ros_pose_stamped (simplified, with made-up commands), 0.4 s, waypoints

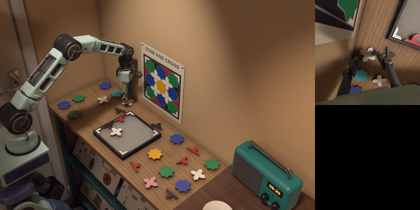R 638 47 52, 1 1 -100, -84 -55 -1, 64. Base. Camera -299 -1237 1241, 52 58 -62, 75 -67 0
pose: {position: {x: 0.6384, y: 0.0468, z: 0.0521}, orientation: {x: -0.879, y: 0.476, z: -0.002, w: 0.007}}
gripper: {position: 0.0643}
base: {forward: 0.0000, left: 0.0000, turn_left: 0.000}

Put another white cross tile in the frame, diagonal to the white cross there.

pose: {position: {x: 0.6380, y: 0.0466, z: 0.0305}, orientation: {x: -0.879, y: 0.476, z: 0.001, w: 0.006}}
base: {forward: 0.0000, left: -0.0001, turn_left: 0.000}
